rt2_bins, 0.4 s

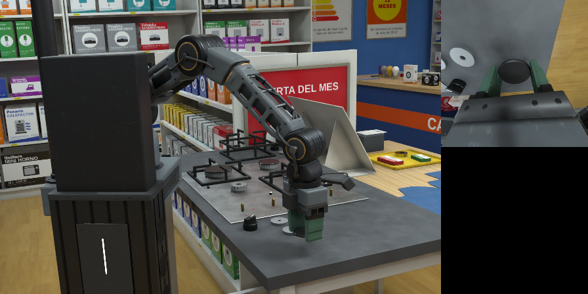R -235 -474 49, 0 0 -100, -85 -53 0, 54. Base. Camera -1248 -454 470, 96 15 -22, 14 -99 -5

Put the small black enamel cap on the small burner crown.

0 195 160 146 128 127 123 139 128 128 128
